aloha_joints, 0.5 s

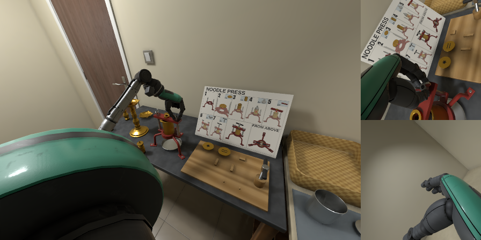R joints 6 13 62 128 87 -63 44, 385 -449 376, 71 70 12, 67 -71 21, 96, tips 15 -12 123, 21 106 124, 4 106 125, -13 107 122, -28 104 102. L joints -8 60 47 103 86 -90 -32, 392 504 212, 4 -1 -100, -89 45 -4, 7, tips 15 -34 124, 24 -57 125, 5 -56 125, -10 -43 56, -22 -42 51. Torso joints 265. Base. Head 52 29. Camera 102 71 520, 49 69 -53, 78 -62 -8
[-0.141, 1.043, 0.823, 1.795, 1.501, -1.579, -0.550, 0.08, 0.015, -0.034, 0.124, 0.024, -0.057, 0.125, 0.005, -0.056, 0.125, -0.010, -0.043, 0.056, -0.022, -0.042, 0.051, 0.106, 0.233, 1.090, 2.238, 1.515, -1.107, 0.770, 1.00, 0.015, -0.012, 0.123, 0.021, 0.106, 0.124, 0.004, 0.106, 0.125, -0.013, 0.107, 0.122, -0.028, 0.104, 0.102, 0.265, 0.000, 0.000, 0.000, 0.901, 0.502]

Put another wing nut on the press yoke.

[-0.069, 1.180, 0.680, 1.585, 1.754, -1.664, -0.949, 0.03, 0.016, -0.033, 0.124, 0.024, -0.056, 0.125, 0.005, -0.055, 0.125, -0.011, -0.043, 0.055, -0.021, -0.041, 0.052, 0.107, 0.235, 1.090, 2.240, 1.513, -1.107, 0.774, 1.00, 0.015, -0.012, 0.123, 0.021, 0.106, 0.124, 0.004, 0.106, 0.125, -0.013, 0.107, 0.122, -0.028, 0.104, 0.102, 0.264, 0.000, 0.000, 0.000, 0.900, 0.503]
